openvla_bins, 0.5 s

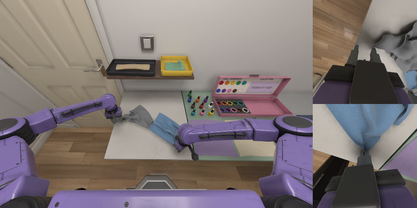R 142 269 632, 0 65 76, 82 -44 37, 2. L -274 119 739, -2 65 76, 97 -16 17, 37. Base. Head 0 50. Camera 679, 0 -64 -77

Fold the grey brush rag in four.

131 128 129 128 128 128 7 137 124 129 128 152 153 101 128 128 128 128 128
